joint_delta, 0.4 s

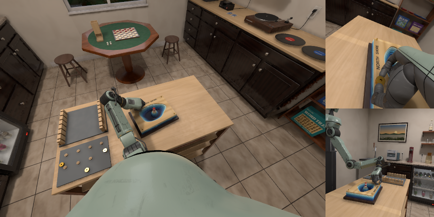R joints -24 28 80 -44 -107 103, 674 94 62, 25 -4 -97, 2 -100 4, 8, tips 22 37 128, 24 75 130, 8 54 76, -14 52 68. Torso joints 624. Base. Camera 103 -11 796, 59 -9 -80, -15 -99 0

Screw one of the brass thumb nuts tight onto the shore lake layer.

R502487527502513464502t500499500i500502500m500500500r500500500 B500500500
